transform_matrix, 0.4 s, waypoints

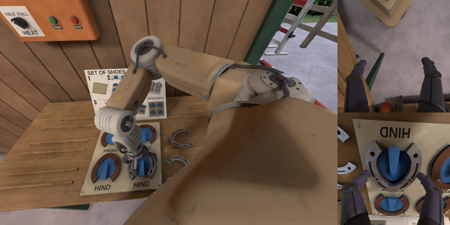R 277 -135 50, 2 -2 -100, 74 67 0, 107, tips 0 -63 146, 0 60 147. L 307 314 97, 0 0 -100, -63 77 0, 126, tips 0 74 147, 0 -73 147. Base. Head -52 49. Camera 67 -60 603, 39 -52 -76, -79 -61 0
right matrix: -0.672 0.740 0.019 0.277 0.740 0.673 -0.022 -0.135 -0.029 -0.001 -1.000 0.050; gripper: 0.107; thumb: 0.000 -0.063 0.146; index: 0.000 0.060 0.147
left matrix: -0.774 -0.634 0.003 0.307 -0.634 0.774 0.001 0.314 -0.003 -0.001 -1.000 0.097; gripper: 0.126; thumb: 0.000 0.074 0.147; index: 0.000 -0.073 0.147
base: 0.000 0.000 0.000
head: -0.914 0.862

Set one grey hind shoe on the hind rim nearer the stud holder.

right matrix: -0.674 0.738 0.017 0.276 0.738 0.674 -0.016 -0.135 -0.024 0.002 -1.000 0.045; gripper: 0.092; thumb: 0.000 -0.039 0.148; index: 0.000 0.025 0.146
left matrix: -0.779 -0.626 0.005 0.307 -0.626 0.780 0.003 0.314 -0.005 -0.001 -1.000 0.097
head: -0.913 0.862
